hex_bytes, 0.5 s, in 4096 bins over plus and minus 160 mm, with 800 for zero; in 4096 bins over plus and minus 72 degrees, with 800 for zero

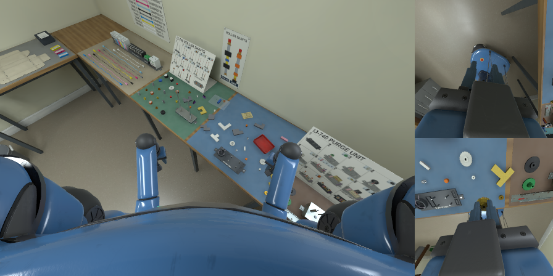R 330 765 245, 1 100 -1, 79 -1 -62, 16. L -246 768 288, 0 100 0, 97 0 25, 33. Base. Camera 1726, 0 87 49, 100 0 0

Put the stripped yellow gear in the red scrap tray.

8018067FF8058007F2FFF800800800800800800A4C84887A83B
